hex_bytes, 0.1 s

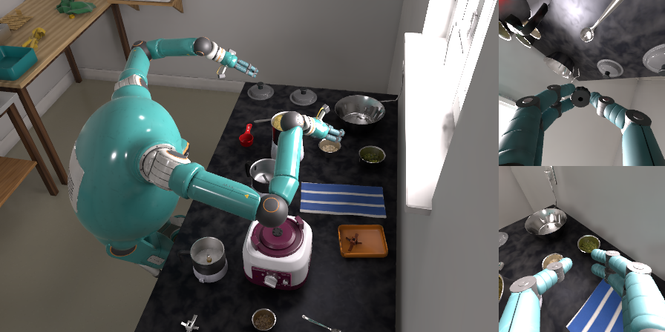R 236 996 1213, 66 57 49, 59 1 -81, 26, tips 0 -22 146, 12 21 147, -12 21 147. L -45 1001 1626, 81 58 5, -34 41 85, 18, tips 0 18 144, 12 -17 146, -12 -17 146. Base. Camera 1244, -4 69 73, 100 6 0

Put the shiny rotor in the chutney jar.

800800800800800800C9E800800800800800800800800800800800800800800800FA68008008008008008008008008007E78187B1
